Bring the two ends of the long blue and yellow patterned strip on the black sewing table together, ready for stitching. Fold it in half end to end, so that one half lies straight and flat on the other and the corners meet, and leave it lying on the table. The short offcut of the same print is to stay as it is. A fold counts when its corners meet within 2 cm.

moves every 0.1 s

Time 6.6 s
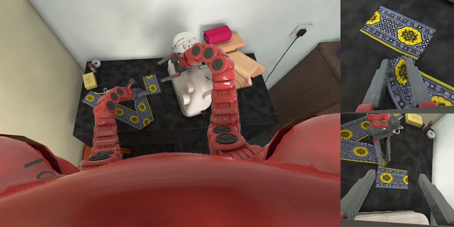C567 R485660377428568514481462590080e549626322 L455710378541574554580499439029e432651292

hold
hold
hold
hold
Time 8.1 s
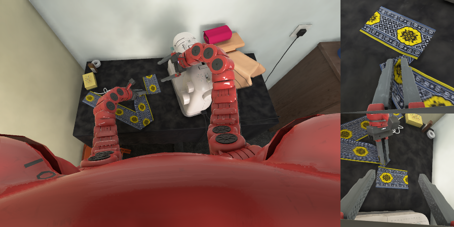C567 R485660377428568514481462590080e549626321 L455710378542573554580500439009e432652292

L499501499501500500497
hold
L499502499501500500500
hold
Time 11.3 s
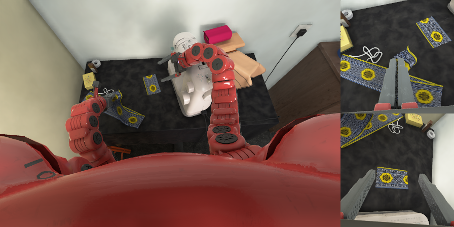C567 R485660377428568514481462590080e549626321 L425668348504572569600500494002e436647263

hold
L492498500500497500500
L478498503500492500500e492498505
L462500510500487500500e492499513
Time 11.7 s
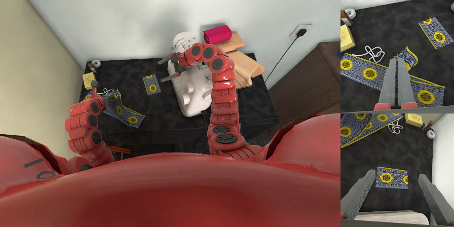C567 R485660377428568514481462590080e549626321 L422668349502572569600500498002e436647263

L450504518500483500500e498500525
L444510525500482500500e506501536
L443517530500481501500e512500544
L445522532500482501500e515498546
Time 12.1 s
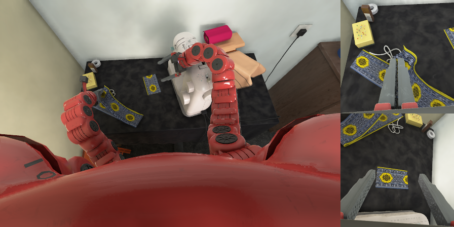C567 R485660377428568514481462590080e549626321 L408670355492572569599499513002e435647272

L447526533500482501500e514495548
L449528532500483501500e511492547
L450530530500483502500e504492542
L453531526500483502500e496494535
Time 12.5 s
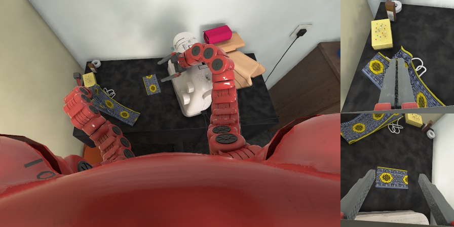C567 R485660376428568514481462590080e549626321 L389681366478573565594499533002e438645286

L457533521500484502500e491496528
L462532515500485501500e488499520
L467532508501486501500e488501514
L474530502501488501500e490502509
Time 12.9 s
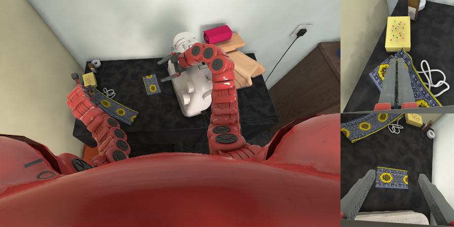C567 R485660376428568514481462590080e549626321 L377691371467573560588500548002e434644293

L480527498501489501500
L486524496501491501500
L490524494500492500500
L490521493501493500500
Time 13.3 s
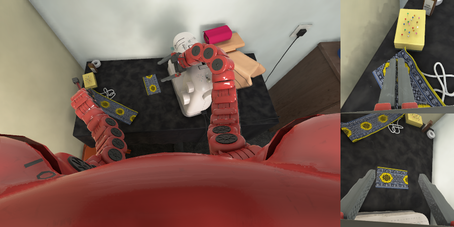C567 R485660376428568514481462590080e549626321 L372700370461573557583500556002e433646294

L492520491
L493518491
L493515491
L494513491500499500500
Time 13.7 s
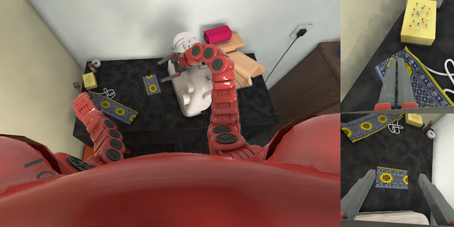C567 R485660376428568514481462590080e549626321 L370706368460572556581500559002e431648293

L496511493
L497508495
hold
hold
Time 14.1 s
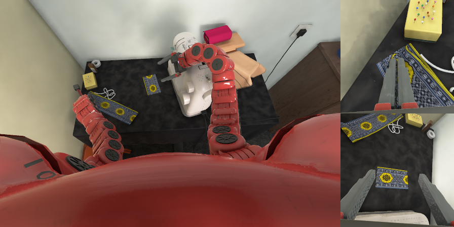C567 R485660376428568514481462590080e549626321 L369708367459572556581500559002e430649292

L500499498
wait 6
L501498499
hold
hold
L501501499
L500504500500501500512
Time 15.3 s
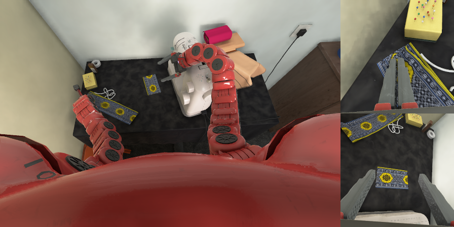C567 R485660376428568514481462590080e549626321 L369708367459572556581500559002e430649291

L499504500
L498502500500500500521
L497500500500500500500
L497500500500500500512
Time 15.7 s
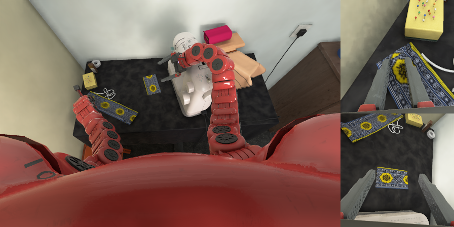C567 R485660376428568514481462590080e549626321 L369710367459572556581500559027e429649292

L496500501
L497500501
L497499501
L497499501
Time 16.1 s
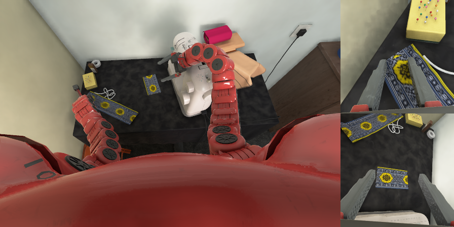C567 R485660376428568514481462590080e549626321 L367710367459572556581500559038e427649292

hold
L499496500
L501488498
L502478497
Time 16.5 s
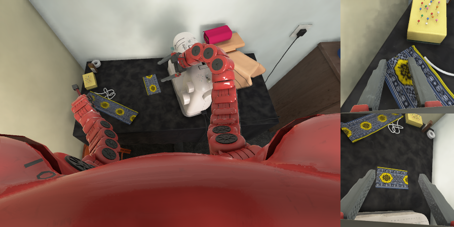C567 R485660376428568514481462590080e549626321 L367709368460573556581500559039e427649292

L505467493500503500500
L508459489501505500521
L514455482500508500500
L517452477501510500537
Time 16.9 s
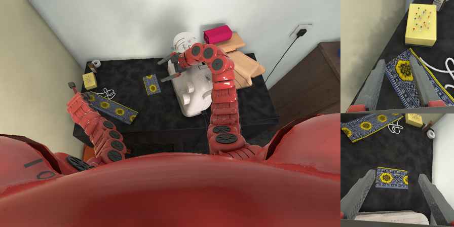C567 R485660376428568513481462590080e549626321 L369699365462573558583500555051e431647291

L520455473500510500500
L521460471500509500515
L521466471
L520473473500504500500
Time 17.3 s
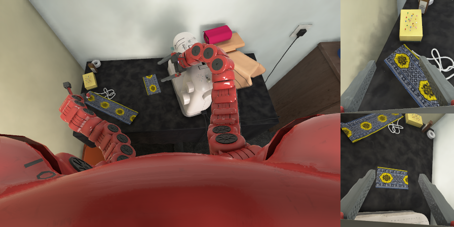C567 R485660376428568513481462590080e549626321 L375686356468572561588499547080e438645286

L514481481
L508489489
hold
hold
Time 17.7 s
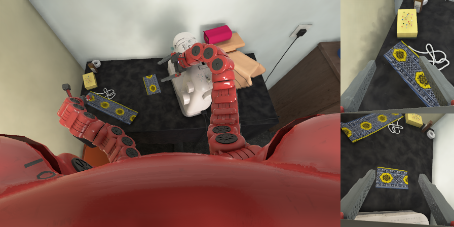C567 R485660376428568514481462590080e549626321 L379682352469572562589500545080e441644284

hold
hold
hold
hold
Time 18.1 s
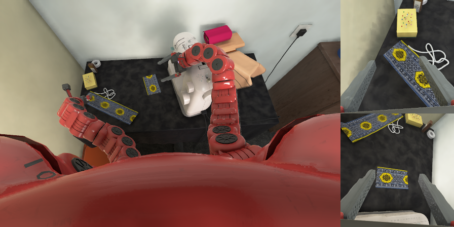C567 R485660376428568514481462590080e549626321 L379682352469572562589499545080e441644284

hold
hold
hold
